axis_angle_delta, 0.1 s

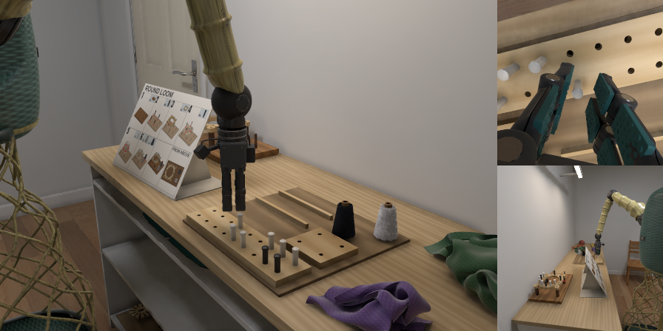R 447 -628 97, 0 1 -100, 52 85 1, 26. Base. Camera -96 -1460 521, 55 77 -33, 81 -58 -1

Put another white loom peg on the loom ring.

position: 0.0 0.1 -0.3; rotation: -0.42 -0.91 0.01 0.1
base: 0.0 0.0 0.0
